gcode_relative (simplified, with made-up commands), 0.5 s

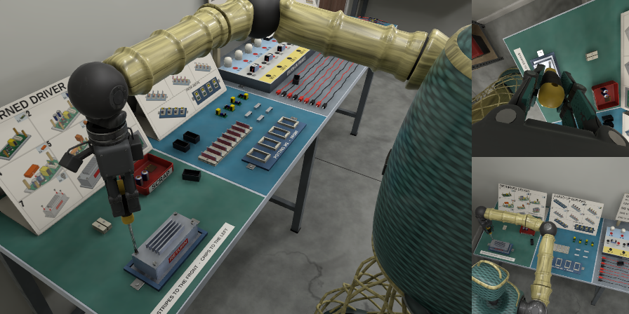R 619 309 218, -1 1 -100, 79 -61 -1, 31. Base. Camera 197 647 726, 37 -69 -62, -87 -49 3

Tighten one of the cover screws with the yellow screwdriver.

G91 G1 X-1.3 Y0.8 Z-1.7 A-0.5 B-0.1 C-47.6 S25.5
